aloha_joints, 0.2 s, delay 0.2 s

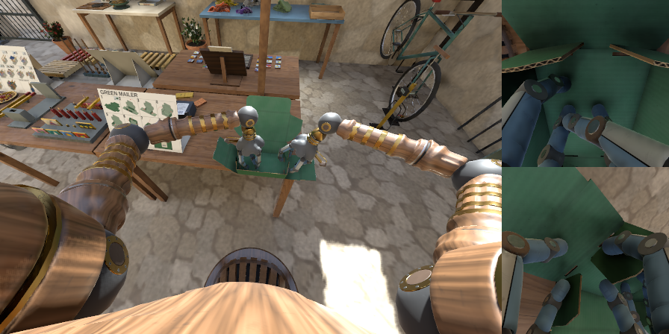R joints 53 76 -102 108 85 -65 -35, 632 -141 844, 1 36 -93, 2 93 36, 69, tips 0 -45 178, 45 -1 179, 0 43 178, -46 -1 178. L joints 35 70 -95 104 72 -86 -67, 628 53 830, -1 -6 -100, 72 69 -5, 0, tips 0 -28 160, 36 -5 186, -1 -36 190, -31 -3 189. Torso joints 308. Base. Camera 106 5 1541, 56 6 -83, 10 -99 0
[0.608, 1.228, -1.666, 1.807, 1.248, -1.504, -1.163, 0.00, 0.000, -0.028, 0.160, 0.036, -0.005, 0.186, -0.001, -0.036, 0.190, -0.031, -0.003, 0.189, 0.928, 1.333, -1.782, 1.884, 1.483, -1.137, -0.604, 0.35, 0.000, -0.045, 0.178, 0.045, -0.001, 0.179, 0.000, 0.043, 0.178, -0.046, -0.001, 0.178, 0.308, 0.000, 0.000, 0.000]

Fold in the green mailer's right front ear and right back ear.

[0.619, 1.216, -1.680, 1.811, 1.227, -1.485, -1.168, 0.00, 0.000, -0.029, 0.159, 0.049, 0.000, 0.191, -0.001, -0.034, 0.189, -0.032, -0.004, 0.190, 0.886, 1.327, -1.782, 1.880, 1.473, -1.116, -0.564, 0.34, 0.000, -0.042, 0.178, 0.041, 0.000, 0.178, 0.000, 0.040, 0.178, -0.041, 0.000, 0.178, 0.308, 0.000, 0.000, 0.001]
